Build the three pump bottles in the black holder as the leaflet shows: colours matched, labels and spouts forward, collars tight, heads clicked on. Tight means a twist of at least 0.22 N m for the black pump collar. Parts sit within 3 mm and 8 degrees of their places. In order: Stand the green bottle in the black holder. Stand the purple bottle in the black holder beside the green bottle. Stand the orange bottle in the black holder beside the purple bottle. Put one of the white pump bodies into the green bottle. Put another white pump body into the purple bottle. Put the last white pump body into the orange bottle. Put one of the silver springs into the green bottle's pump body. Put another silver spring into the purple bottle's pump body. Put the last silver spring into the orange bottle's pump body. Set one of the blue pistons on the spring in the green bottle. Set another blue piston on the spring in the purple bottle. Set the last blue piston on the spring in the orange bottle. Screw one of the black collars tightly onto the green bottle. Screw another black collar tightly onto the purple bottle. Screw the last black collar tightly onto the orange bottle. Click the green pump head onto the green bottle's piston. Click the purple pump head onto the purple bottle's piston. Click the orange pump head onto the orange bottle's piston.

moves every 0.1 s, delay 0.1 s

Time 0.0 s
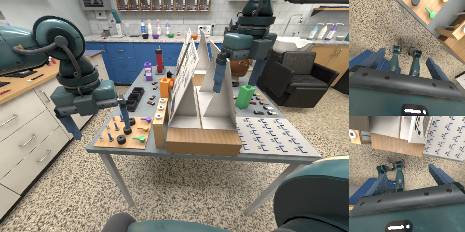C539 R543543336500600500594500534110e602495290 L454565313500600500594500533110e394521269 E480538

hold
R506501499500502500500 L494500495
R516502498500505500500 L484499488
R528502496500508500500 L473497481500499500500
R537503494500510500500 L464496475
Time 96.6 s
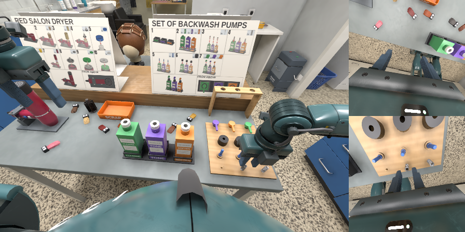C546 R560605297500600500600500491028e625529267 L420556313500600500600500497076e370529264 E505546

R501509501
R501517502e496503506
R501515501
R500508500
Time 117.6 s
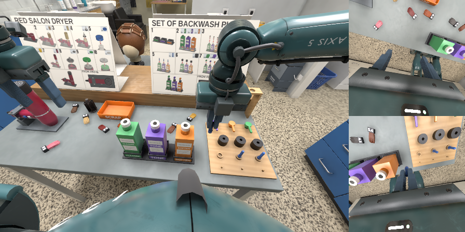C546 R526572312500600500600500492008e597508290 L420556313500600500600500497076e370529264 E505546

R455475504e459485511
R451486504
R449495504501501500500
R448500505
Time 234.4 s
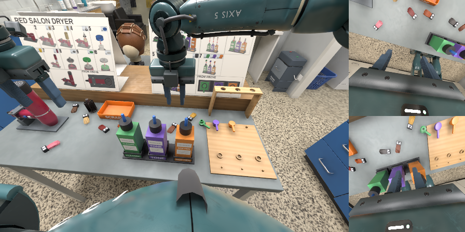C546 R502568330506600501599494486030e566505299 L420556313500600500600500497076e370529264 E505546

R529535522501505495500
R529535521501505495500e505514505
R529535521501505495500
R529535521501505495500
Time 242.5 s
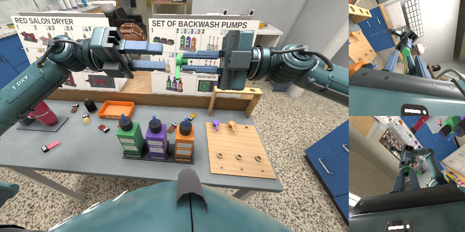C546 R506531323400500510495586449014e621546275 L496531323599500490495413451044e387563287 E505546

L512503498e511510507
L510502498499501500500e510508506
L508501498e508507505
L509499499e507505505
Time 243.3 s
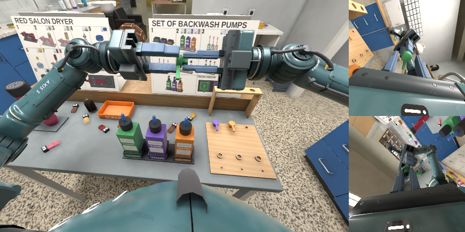C546 R506531322400500510495586449014e621546275 L504532322599499488493412453044e395569292 E505546

L502500500
hold
L500500500500500500466
hold
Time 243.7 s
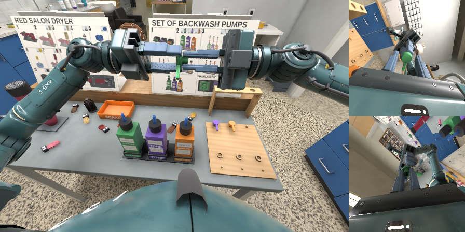C546 R506530322400500510495586449014e621546275 L505531322599499488493412453044e396570293 E505546

hold
hold
L500500500
hold
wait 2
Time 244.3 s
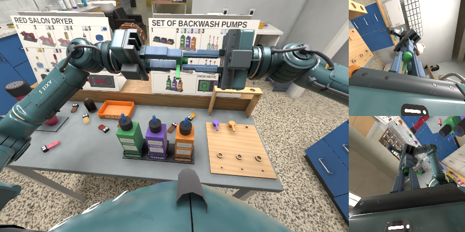C546 R506530322400500510495586449014e621546275 L505532322599499488493412453026e396570293 E505546

R500501500500500500515
hold
R500500500
hold
R504500500
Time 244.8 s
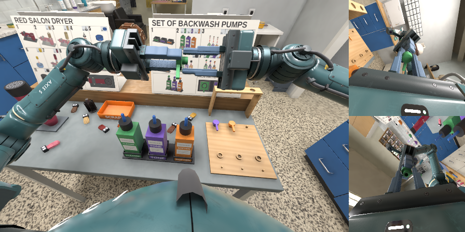C546 R506531322400500510495586449029e621546275 L505531322599499488493412453026e396570293 E505546

R510500499
R516500499
R519499498
R519499498
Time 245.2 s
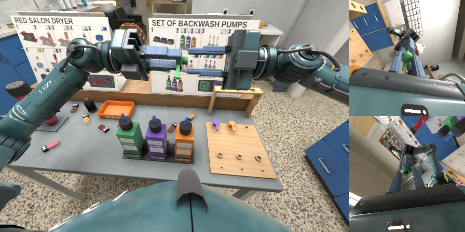C546 R510531322400500510495586449029e622547272 L505531322599499488493412453026e396570293 E505546

R517500498
R518503497500499496500
R522506494501497490500
R525509492502496485500
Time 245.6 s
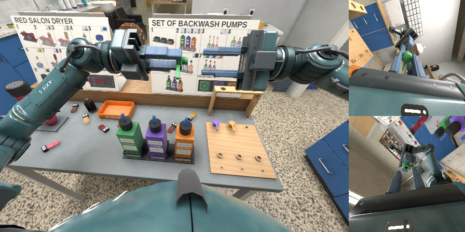C546 R518531321400502509497586449029e626547266 L505531322599499488493412453026e396570293 E505546

R527511491503496483500
R530512490503496481500
R533513489503495480500e507484486
R535513488503494478500
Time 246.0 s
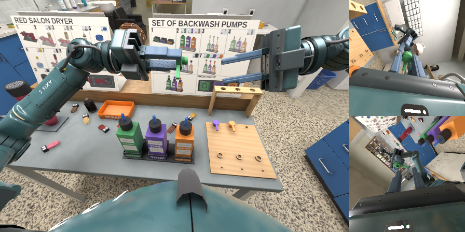C546 R529535317404526505521586453029e629541260 L505531322599499488493412453026e396570293 E505546

R538514487503494477500
R541515487504494476500
R543515487504493475500
R544514486504493474500
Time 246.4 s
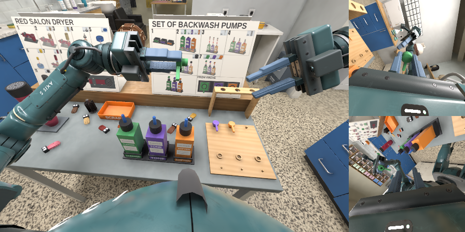C546 R545542311417556499552576460029e631536254 L505532322599499488493412453026e396570293 E505546

R544514486504493473500
R544514486503493474500
R543513487503493475500
R542512488504494476500
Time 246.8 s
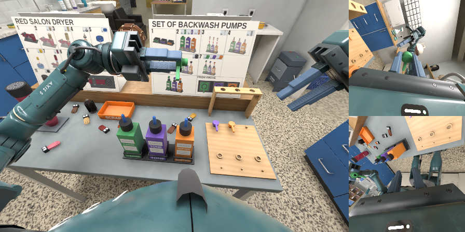C546 R565548305444583496580552469029e632534251 L505532322599499488493412453026e396570293 E505546

R540511489504494477500
R537509490503494479500
R534508491503495480500
R531508491502495482500
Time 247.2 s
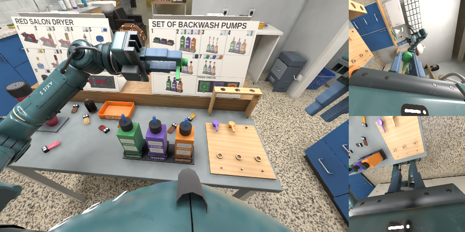C546 R582553300475597497595524479029e633533247 L505532322599499488493412453026e396570293 E505546

R530507492502495483500
R523505494502497487500
R511502497501499493500
hold
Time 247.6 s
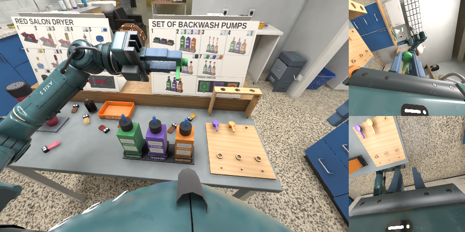C546 R594556297499600500599501485029e634534243 L505532322599499488493412453026e396570293 E505546

hold
hold
hold
L495503500499498506500
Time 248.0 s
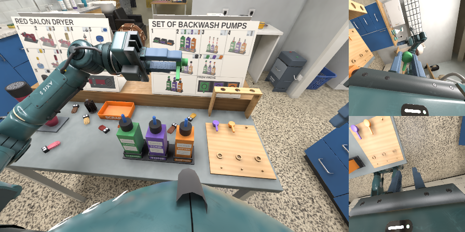C546 R595556297501600500599499485029e634534243 L505532322599499488493412453026e396570293 E505546

L490507499498496513500
L486508498498495517500
L485509498497495518500
L484510499497495520500
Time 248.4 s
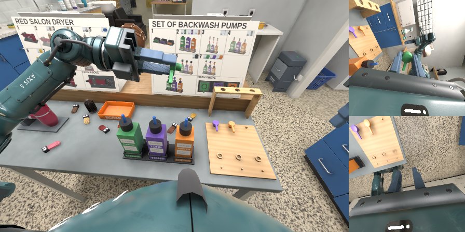C546 R595556297500600500599500485029e634534243 L501535321598517493512412455026e391563292 E505546

L483511499497495521500
L481511498497495523500
L479511498496494524500
L478511498496493525500
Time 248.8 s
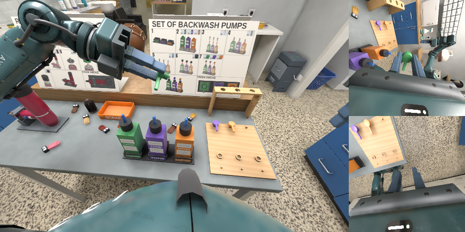C546 R594556297500600500599500485029e634534243 L493540321588547499543419461026e386551291 E505546

L477512497496493526500
L476512497496493526500
L475511497496493526500
L476510497496494526500
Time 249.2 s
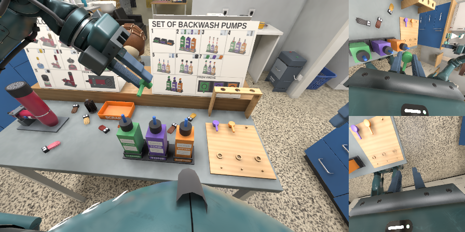C546 R594556297500600500599500485029e634534243 L483545320564577504574439472026e387541293 E505546

L476509497496494525500
L478508497497494523500
L479508496497494522500e510482507
Re500497498 L480507496497495520500e508481504
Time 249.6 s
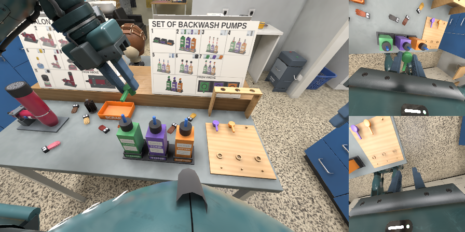C546 R594556297500600500599499485029e634534243 L473549318533594504593468482026e391534297 E505546

L481505497497496519500e507479502
L482504497497496517500e506477500
L485504497497496515500e506480500
L491503499499497510500e504487500
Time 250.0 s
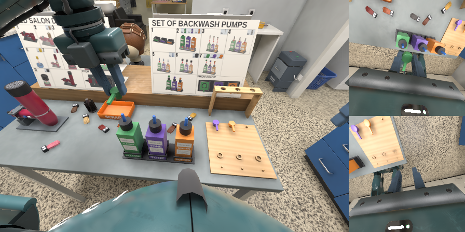C546 R594555297500600500599500485029e634532242 L464550317506600501599494489026e394524298 E505546

Le501496500
L499500500
hold
L500502500
